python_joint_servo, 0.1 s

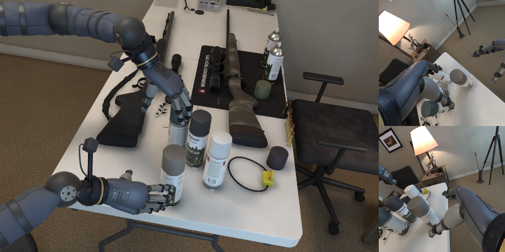R joints 54 20 -62 82 24 -37 102, 690 39 193, 25 80 -55, 96 -28 3, 96, tips 15 -12 123, 21 106 124, 4 106 125, -13 107 122, -28 104 102. L joints 83 34 -67 76 63 -74 27, 693 178 301, -1 0 -100, -98 22 1, 96, tips 15 8 124, 21 -102 125, 4 -103 125, -12 -103 122, -28 -102 104. Torso joints 680. Camera 801 -518 879, -4 76 -65, 99 14 10
right.servo_j([0.943, 0.358, -1.090, 1.427, 0.415, -0.645, 1.775])
right.gripper.move(0.096)
right.move_thumb(0.015, -0.012, 0.123)
right.move_index(0.021, 0.106, 0.124)
right.move_middle(0.004, 0.106, 0.125)
right.move_ring(-0.013, 0.107, 0.122)
right.move_little(-0.028, 0.104, 0.102)
left.servo_j([1.443, 0.588, -1.173, 1.335, 1.094, -1.287, 0.479])
left.gripper.move(0.096)
left.move_thumb(0.015, 0.008, 0.124)
left.move_index(0.021, -0.102, 0.125)
left.move_middle(0.004, -0.103, 0.125)
left.move_ring(-0.012, -0.103, 0.122)
left.move_little(-0.028, -0.102, 0.104)
torso.move(0.680)

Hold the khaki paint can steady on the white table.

right.servo_j([0.828, 0.263, -1.009, 1.305, 0.249, -0.492, 1.873])
left.servo_j([1.414, 0.490, -1.189, 1.201, 1.062, -1.203, 0.430])
left.move_thumb(0.015, 0.009, 0.124)
left.move_index(0.021, -0.102, 0.126)
left.move_ring(-0.013, -0.103, 0.122)
left.move_little(-0.028, -0.101, 0.103)
